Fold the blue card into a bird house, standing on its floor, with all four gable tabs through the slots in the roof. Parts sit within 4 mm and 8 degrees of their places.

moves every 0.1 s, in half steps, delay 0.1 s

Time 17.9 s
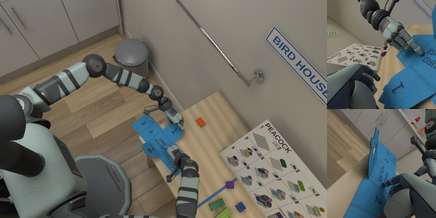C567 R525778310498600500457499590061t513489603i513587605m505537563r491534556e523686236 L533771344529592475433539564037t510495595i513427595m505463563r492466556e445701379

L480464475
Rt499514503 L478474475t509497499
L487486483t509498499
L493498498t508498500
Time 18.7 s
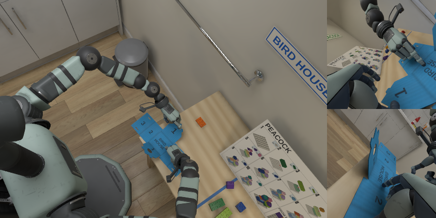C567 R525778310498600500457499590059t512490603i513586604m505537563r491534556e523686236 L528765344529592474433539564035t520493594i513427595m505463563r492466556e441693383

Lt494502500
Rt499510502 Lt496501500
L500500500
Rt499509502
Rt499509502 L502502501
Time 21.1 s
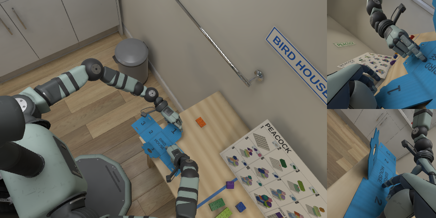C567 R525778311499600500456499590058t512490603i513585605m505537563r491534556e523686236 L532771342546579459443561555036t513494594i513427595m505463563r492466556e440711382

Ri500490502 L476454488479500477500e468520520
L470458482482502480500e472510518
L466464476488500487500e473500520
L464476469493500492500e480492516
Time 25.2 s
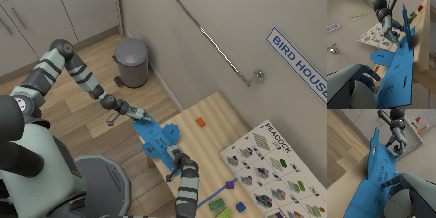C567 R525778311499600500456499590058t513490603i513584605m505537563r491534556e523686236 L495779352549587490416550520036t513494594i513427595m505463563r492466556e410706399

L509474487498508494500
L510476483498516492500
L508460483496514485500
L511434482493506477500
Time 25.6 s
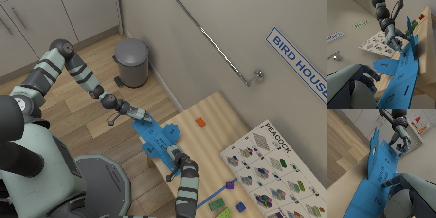C567 R525778311499600500456499590057t513491603i513584605m505537563r491534556e523686236 L496773350553583485421555525037t511495594i513427595m505463563r492466556e410706399

L517426474492502473500
L526430467492500471500t502499500e505516496
L532440460490500474500
L535452456491500478500
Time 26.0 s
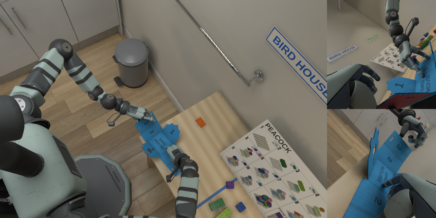C567 R525778311499600500456499590057t513491603i513584605m505537563r491534556e524686236 L501758344568571480433571523037t513494594i513427595m505463563r492466556e409706400

L537466456495500483500
L539478455496500487500t500499501
L539486453497500488500
L537496456497500490500
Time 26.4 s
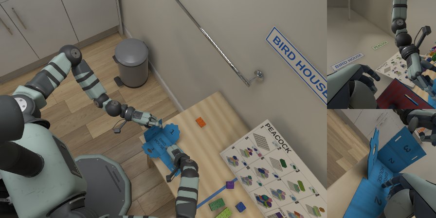C567 R525778311499600500456499590057t513491603i513584605m505537563r491534556e524686236 L509751334575561477442579520036t513494594i513427595m505463563r492466556e418710396

Rt501504501 L531504464
L525510472
L519514478
L515516481
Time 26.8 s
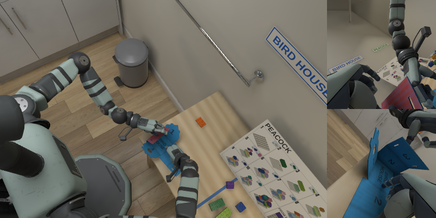C567 R525778311499600500456499590057t513491603i513584605m505537563r491534556e524686236 L515752327577559476445581519036t512494595i513427595m505463563r492466556e426715391

Rt501504500 L507512490501500504500t501500499
L498506501502500508500
L484496517
L472486533t500501500e462484526
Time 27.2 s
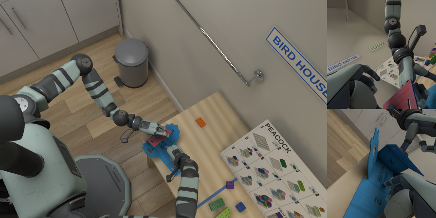C567 R525778311499600500457499590057t513491602i513585605m505537563r491534556e524686236 L515754326575561477442579520035t513493594i513427595m505463563r492466556e428715390

L456494548
L446506559t500501500
L439524563
R498516492t501505503 L438532560498498501500
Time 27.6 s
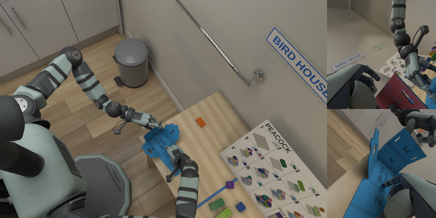C567 R525778311499600500457499590057t513491602i513585605m505537563r491534556e523686236 L506754337575561477442579520036t513494594i513427595m505463563r492466556e418712396

R499498490t500509499i500491497 L452520541488490503500
R501478489497502503500t500511497i500493497e498492486 L469500522477482507500
R506468492500506515500t500508497i500495495 L474490512472476510500
R508466498503512526500t500507499i500498500 L467490509472474510500
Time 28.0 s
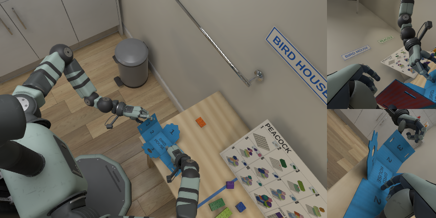C567 R525775310496600499457499590044t513500602i513576603m505537563r491534556e523685234 L497757345575562476438578506036t513494594i513427595m505463563r492466556e407714399

R514472504503516532500t500514500i501487499m500500497r500500498 L462498507471476508500
R524476512502516535500t498500498i500501498m500499500r501500500 L462510505471476508500
R534478517502516535500r500500501 L467520501471476508500
R537482520502516535500t499493498m500500501r500500501 L472528496472476510500
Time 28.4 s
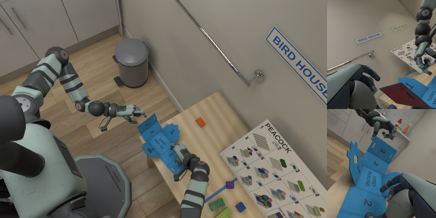C567 R528769311473596502469489595034t512507601i513571601m505536562r492534555e523688233 L490758347575562477434572478036t513494594i513427595m505463563r492466556e401718399

R538486522502516535500t501496499 L480532487470476511500
R538488524504516534500i500501500 L486532479469476509500e501568468
R539492526503516532500 L491530476471474508500e493578460
R537498529503516532500 L494528473472474510500e491582453
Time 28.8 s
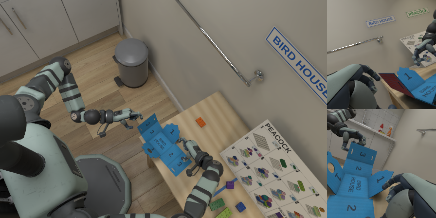C567 R536766317450586509484481597042t513502599i513577600m505537562r492534556e524696238 L486764344574562476435559452036t513494594i513427595m505463563r492466556e401729394

R534504532503514532500 L497524470472476510500e493578446
R526512532501514533500 L499520469471476508500e493576440
R506522527501516533500 L500514471471476508500e493574433
R483534520503518532500 L500512473471476508500e489572426
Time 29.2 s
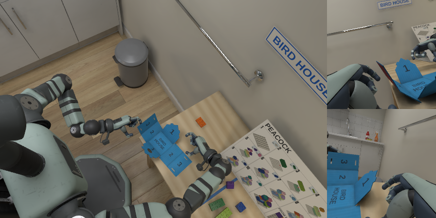C567 R542767324432571516500477597043t513502599i513577600m505537562r492534556e523709250 L486769338574563476442541430036t513494594i513427595m505463563r492466556e399746383

R469536509503516532500 L500508477471476508500e488564422
R465530500504514528500 L497508482475476507500e484554421
R468524497503508516500 L497504490485486504500e489534447
R474516495 L497502497494494502500e496512480
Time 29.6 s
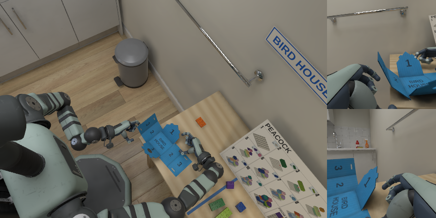C567 R536774326420554526515477596043t513502599i513577600m505537562r492534556e520720251 L486771334574563476453523415036t513494594i513427595m505463563r492466556e396760367

R483508499
hold
hold
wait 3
L496498499
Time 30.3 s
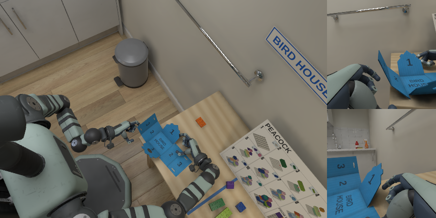C567 R533775326420554526516477596043t513502599i513577600m505537562r492534556e519722248 L486771334574563476454522414036t513494594i513427595m505463563r492466556e395761364

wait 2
L498498501
hold
L499498498
R492500502501500498500 L506498492498500501500e503506489
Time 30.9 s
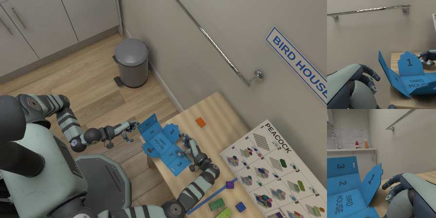C567 R533775326420554526516477596043t513502599i513577600m505537562r492534556e519722248 L485771334574563476454522414036t513494594i513427595m505463563r492466556e395761364

R487504504505498496500 L514496483498502501500e504512478
R487506499510496493500 L515490479498502501500e505516467
R491506496514496490500 L513482482e503518460
R491504496515496487500t498500500 L513478482e503520453
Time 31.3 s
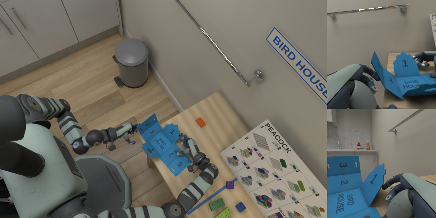C567 R532776326421556527513471595042t515502599i513577600m505537562r492534556e519722247 L488770330573563475453520414036t513494594i513427595m505463563r492466556e395763360

R491502496515494487500t496499500 L515480481e506520448
R489500497515494485500t495498500 L517484480e507518446
R489498497516494485500t494497500 L519486480e505514444
R489498497517494487500t493497500 L519488478e505512444
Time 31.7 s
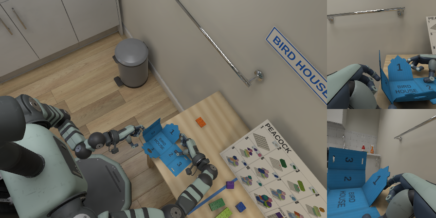C567 R531775326426560530506461592041t516504599i513577600m505537562r492534556e519722246 L492766326573563474453520414036t513494594i513427595m505463563r492466556e396768349

R488500495517494487500t493497500 L517490479e506510448
R488502495516494485500t492497500 L518494489e506506463
R488502495516494485500 L519496501e507502481
R488502495516494485500t491495500 L520498513
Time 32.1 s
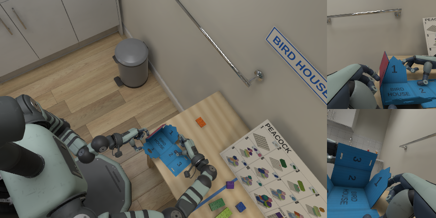C567 R530774325431564534497451587040t515504599i513577600m505537562r492534556e520722243 L496765323573563475453520414036t513494594i513427595m505463563r492466556e397770339

R488502495515494485500 L523500522i499501501
R489504497515494485500t491494500 L527500528
R489504497517494487500 L526500526
R490504495515496487500t491494500 L520500519
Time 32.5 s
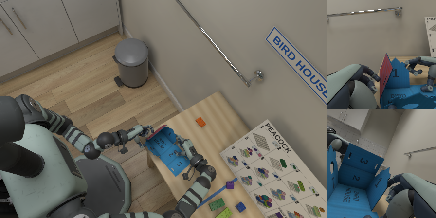C567 R529773324436567538488443581040t514504599i513577600m505537562r492534556e520721241 L501764327574563475453520414036t513494594i512428596m505463563r492466556e400769342

R491506496512496490500t491494500 L513500515i501500500
R493508498508498493500 L507498508t499500500i501499499e509494516
Rt491492499 Lt499500501
hold
